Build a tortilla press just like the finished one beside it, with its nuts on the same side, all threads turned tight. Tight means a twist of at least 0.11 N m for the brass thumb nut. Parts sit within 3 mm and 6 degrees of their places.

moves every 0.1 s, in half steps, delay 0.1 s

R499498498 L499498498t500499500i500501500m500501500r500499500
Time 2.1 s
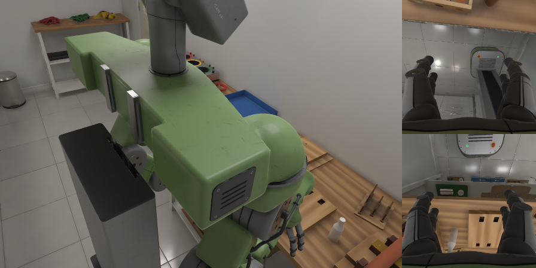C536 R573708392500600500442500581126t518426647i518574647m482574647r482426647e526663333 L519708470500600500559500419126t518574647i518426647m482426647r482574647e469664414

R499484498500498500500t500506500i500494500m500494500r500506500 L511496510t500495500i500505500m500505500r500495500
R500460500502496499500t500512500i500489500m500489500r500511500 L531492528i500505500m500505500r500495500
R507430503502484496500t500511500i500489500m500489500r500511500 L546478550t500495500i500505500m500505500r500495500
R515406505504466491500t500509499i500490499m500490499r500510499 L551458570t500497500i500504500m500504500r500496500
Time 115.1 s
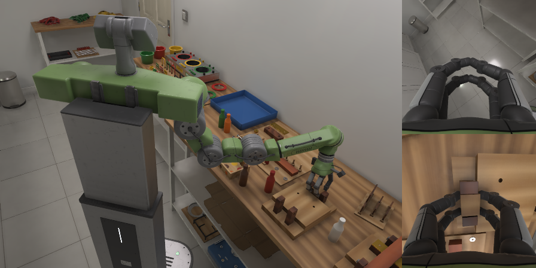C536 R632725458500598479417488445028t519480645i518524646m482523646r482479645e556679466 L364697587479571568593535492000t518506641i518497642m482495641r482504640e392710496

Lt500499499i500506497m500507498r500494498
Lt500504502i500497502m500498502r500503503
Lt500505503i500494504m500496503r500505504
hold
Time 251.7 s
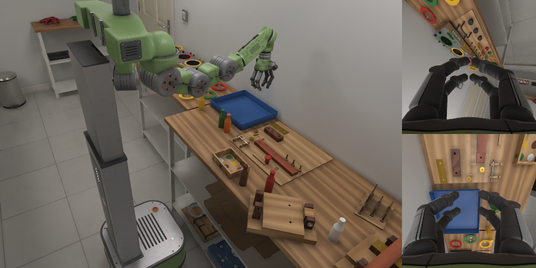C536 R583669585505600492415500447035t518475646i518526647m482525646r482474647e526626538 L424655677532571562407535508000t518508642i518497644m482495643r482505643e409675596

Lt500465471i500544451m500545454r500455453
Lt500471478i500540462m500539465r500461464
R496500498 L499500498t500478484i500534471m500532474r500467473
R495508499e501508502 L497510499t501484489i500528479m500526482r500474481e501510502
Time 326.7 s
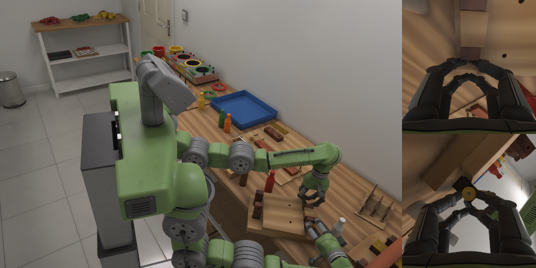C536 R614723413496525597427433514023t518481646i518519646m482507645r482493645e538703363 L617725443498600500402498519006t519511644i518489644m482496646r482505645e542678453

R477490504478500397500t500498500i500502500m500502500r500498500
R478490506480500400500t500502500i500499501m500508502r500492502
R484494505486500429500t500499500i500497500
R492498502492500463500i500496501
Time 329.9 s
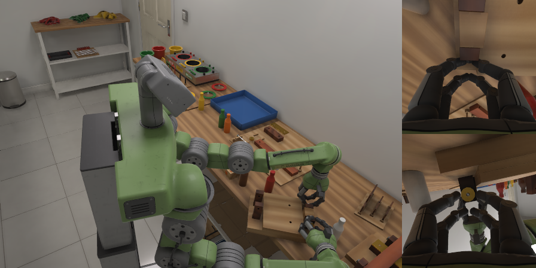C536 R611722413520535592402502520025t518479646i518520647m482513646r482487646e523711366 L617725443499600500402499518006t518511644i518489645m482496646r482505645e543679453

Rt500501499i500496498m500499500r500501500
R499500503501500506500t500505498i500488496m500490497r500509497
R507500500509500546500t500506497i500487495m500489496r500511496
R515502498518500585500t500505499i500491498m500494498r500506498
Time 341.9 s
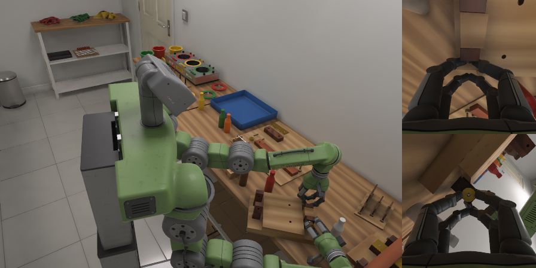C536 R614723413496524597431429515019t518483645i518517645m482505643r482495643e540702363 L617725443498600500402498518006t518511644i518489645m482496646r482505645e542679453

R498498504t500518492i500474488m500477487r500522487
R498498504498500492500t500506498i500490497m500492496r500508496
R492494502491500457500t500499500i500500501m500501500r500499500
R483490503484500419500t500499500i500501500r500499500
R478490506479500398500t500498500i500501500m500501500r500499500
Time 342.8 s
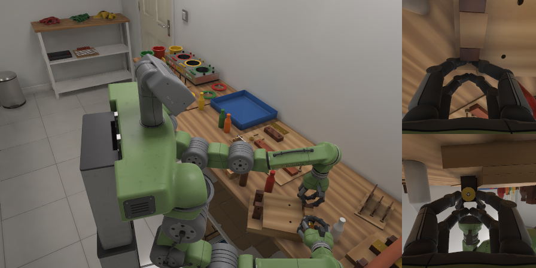C536 R610722414522534591403507521020t519482646i518517645m482505644r482495644e521712366 L617725443499600500402499518006t518511644i518489645m482496646r482505645e543678453

R501498502501500506500t500525488
R509500499511500545500i500466482r500529482
R516502500519500582500t500524489m500472482r500528482
R518504499523500601500t500523489i500467482 Lt500463473i499552447
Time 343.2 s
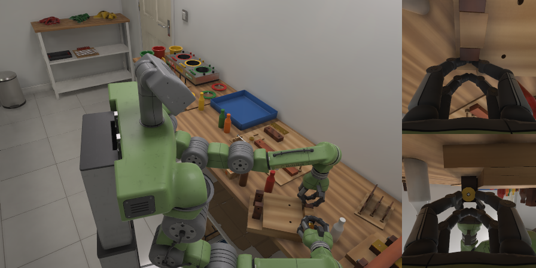C536 R612722414515534593403485521019t518482645i518517645m482505644r482495643e528708365 L617725443499600500402499518006t518511644i518489645m482496646r482505645e543678453

R514506501522500599500i500467483r500527483
R508504502513500569500t500522490i500468484m500473483r500526484
R501502502506500534500m500474484
R497500502503500512500i500469484
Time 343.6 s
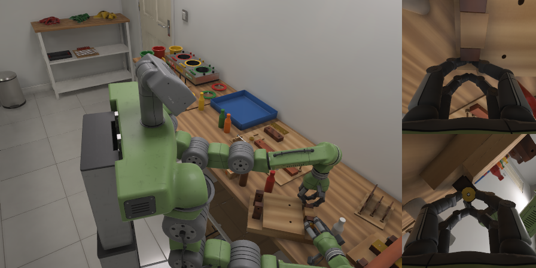C536 R614723413497524597430430515019t518482645i518517645m482505644r482495644e540702363 L617725443499600500402498518006t518511644i518489645m482496646r482505645e542678453

Rt500521490
Ri500469485r500525485
hold
Rt500516494i500476490m500480489r500519490
R498498504t500506498i500491497m500493497r500507497
R498496504499500491500t500499500i500501500m500501500r500499500
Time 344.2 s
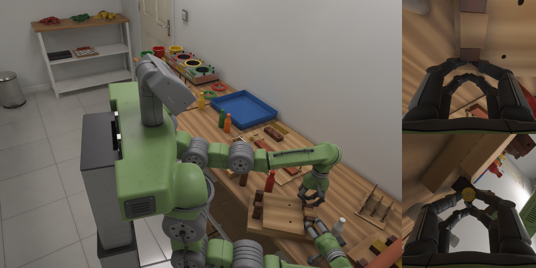C536 R614723413496524597431429515019t518482645i518517646m482505644r482495644e540702363 L617725443499600500402498518006t518511644i518489645m482496646r482505645e542678453

R490494503489500455500t500499500m500501500
R481490504481500418500t500498500i500501500m500501500r500499500
R477490504479500398500t500498500i500501500m500502500r500498500
R477492504480500400500t500503500i500495499m500498500r500501500e421542512
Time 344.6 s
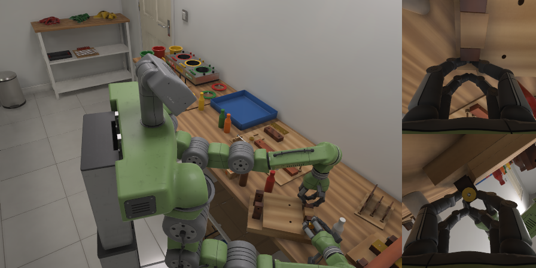C536 R613723413508532594409464520025t518480646i518520646m482508645r482493644e529708365 L617725443498600500402498518006t518511644i518489645m482496646r482505645e542678453

R483494503486500429500t500514495i500480492m500488493r500512493e445524509
R492496502492500463500t500523490i500468484m500471483r500528484
Rt500525488i500465481m500469480r500530481
R500500500501500506500t500518492i500472487m500477487r500523488
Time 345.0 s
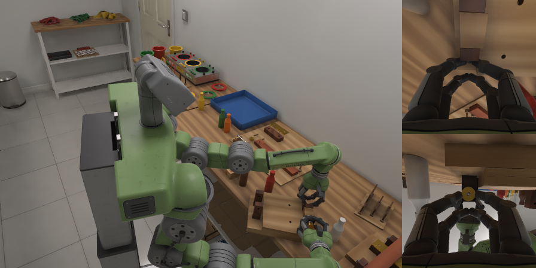C536 R611722414523534591403508521019t518483645i518517645m482505643r482495643e520712366 L617725443499600500402499518006t518511644i518489645m482496646r482505645e543679453

R507502500512500547500t501513495i500479491m500483491r500517492
R514504501518500585500t501512496i500481493m500485493r500515493
R516506500521498602500t501513495i500479491m500483491r500517491
R514510501520498600500t500516493i500476489m500479488r500520488
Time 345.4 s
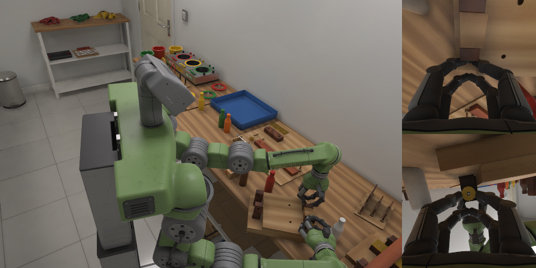C536 R613722413509532594408467520019t518482646i518517645m482505644r482495644e533705364 L617725443499600500402499518006t518511644i518489645m482496646r482505645e543679453

R508508502513500569500t500518492i500473488m500477487r500523487
R501504502506500534500t500520491i500471486m500475485r500525485
R497500502503500512500t501521490i500468483m500472482r500527483
hold
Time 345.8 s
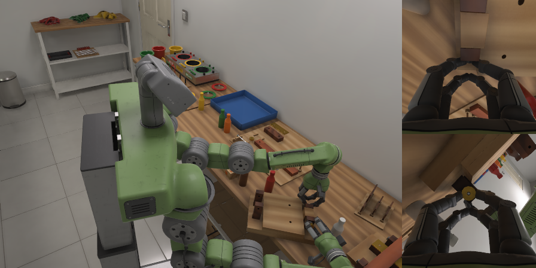C536 R615723413496524597430430514019t518483645i518517645m482505644r482495644e541701363 L617725443499600500402499518006t518511644i518489645m482496646r482505645e542679453

Ri500469484m500473483
Rr500526484
Rt500516493i500476489m500479488r500520488
R496500505t500505498i500491497m500492497r500507497
R493500504498502492500t500499500i500501500m500501500r500499500
R488496503489502455500t500499500i500501500m500501500r500499500 Li499552447
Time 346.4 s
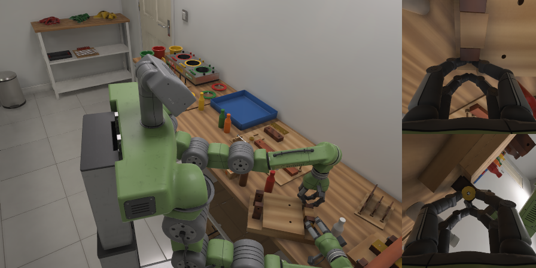C536 R614723413496524597430430515020t518482645i518518645m482506645r482494644e540702363 L617725443498600500402498518006t518511644i518489645m482496646r482505645e542679453

R481492504483500417500t500499500i500501500m500502500r500499500
R478492506479500398500t500498500i500501500r500499500
R478492506477500399500t500502500i500496499m500498499r500501500
R483494503484500430500t500513496i500481493m500483492r500515493 Li499552447
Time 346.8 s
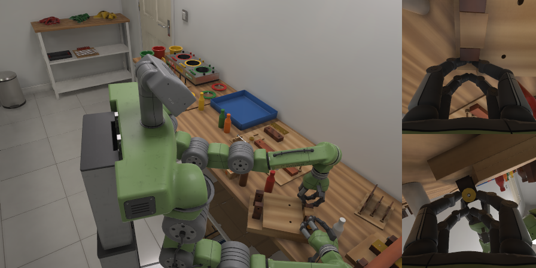C536 R612723414514533593404482521025t518480645i518521646m482508645r482492644e524710366 L617725443498600500402498518006t518511644i518489645m482496646r482505645e543679453

R489496502492500463500t500522491i500468485m500473484r500527484 Lt501463473i499552446
R497498502t500524488i500466482m500469480r500530480
R500498500501500506500t500525488i500466482m500469480r500531480
R507500500511500545500t500524488m500470480
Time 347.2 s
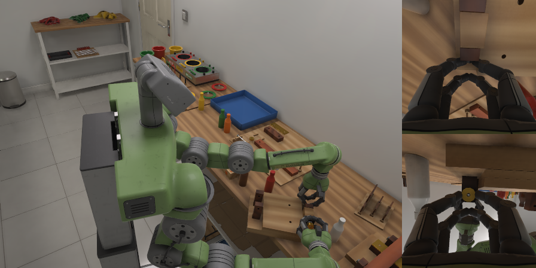C536 R611722414523534591403507521019t518482645i518517645m482504644r482495644e521712366 L617725443499600500402499518006t519511644i518489645m482496646r482505645e543679453

R514502501520500584500
R516504500524500602500t500524489m500470481r500529481
R516506500522500599500
R508504502513498569500
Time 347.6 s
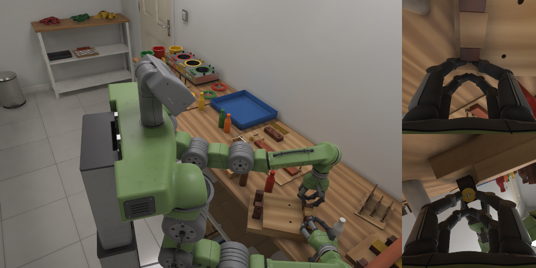C536 R613723413503529596416449518019t518483645i518517645m482504644r482495644e536704364 L617725443498600500402498518006t519511644i518489645m482496646r482505645e543679453

R501500502506500534500t501523489i500467483m500471481r500529482
R498500504503500512500t501522490i500468484m500472482r500528483e512486500 Le503502501
Rt501521491i500469485m500473483r500527484
Ri500470485m500474483
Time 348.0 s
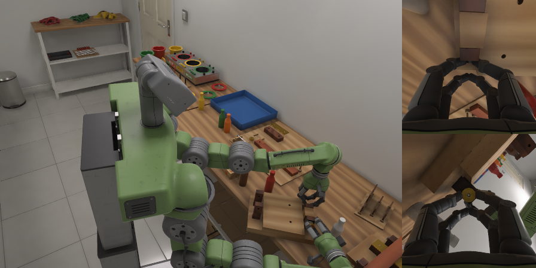C536 R614724413496524597431430515019t518483645i518517645m482504644r482495644e540701363 L617725443498600500402498518006t519511644i518488645m482496646r482505645e543679453

Rt501520491m500474484r500526484 Lt500464475i499553446
Rt501515494i500477490m500480489r500520489
Rt500505498i500492497m500493497r500507497
Rt500499500i500501500m500501500r500499500 Li499553445
